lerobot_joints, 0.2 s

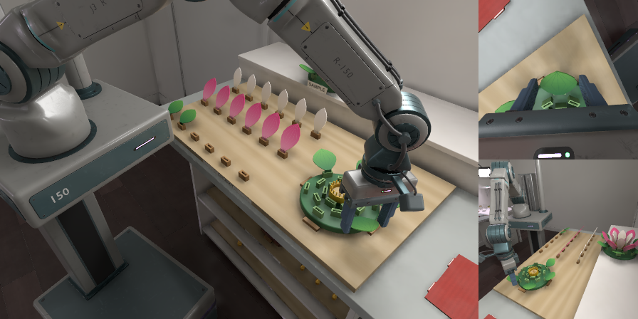R joints -25 59 -1 73 1 47 67, 634 261 72, 1 -1 -100, -68 -73 0, 65. Torso joints 572. Base. Camera 689 -186 549, -48 61 -63, 79 61 -2
{"j1.pos": -25.2, "j2.pos": 59.3, "j3.pos": -1.1, "j4.pos": 73.1, "j5.pos": 0.5, "j6.pos": 47.5, "j7.pos": 67.2, "grip.pos": 59, "t1.pos": 571.9, "forward.pos": 0.0, "left.pos": 0.0, "turn_left.pos": 0.0}

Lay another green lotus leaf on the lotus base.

{"j1.pos": -25.3, "j2.pos": 58.8, "j3.pos": -1.1, "j4.pos": 73.2, "j5.pos": 0.5, "j6.pos": 47.8, "j7.pos": 67.2, "grip.pos": 65, "t1.pos": 572.0, "forward.pos": 0.2, "left.pos": 0.0, "turn_left.pos": 0.0}
